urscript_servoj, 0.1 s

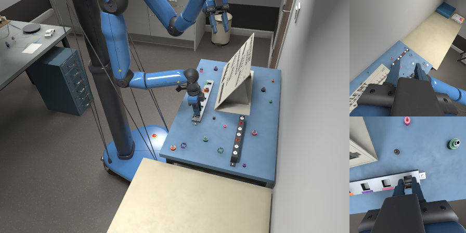R joints -1 -10 107 -3 -88 16, 411 -221 104, 16 -5 -99, -27 -96 0, 22. L joints -32 39 112 32 -108 -20, 500 -179 539, 20 -72 -66, -96 -27 0, 40. Torso joints 822. Base. Camera 370 -1219 1067, -6 70 -71, 100 4 -4
servoj([-0.0174, -0.1703, 1.8635, -0.0485, -1.5308, 0.2876]) # right
rq_move(194) # right
servoj([-0.5585, 0.6770, 1.9634, 0.5592, -1.8912, -0.3521]) # left
rq_move(145) # left
set_torso([0.822])
set_base([0.000, 0.000, 0.0000])

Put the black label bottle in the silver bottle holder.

servoj([-0.0165, -0.1692, 1.8613, -0.0483, -1.5296, 0.2858]) # right
rq_move(255) # right
set_base([0.000, 0.000, 0.0004])
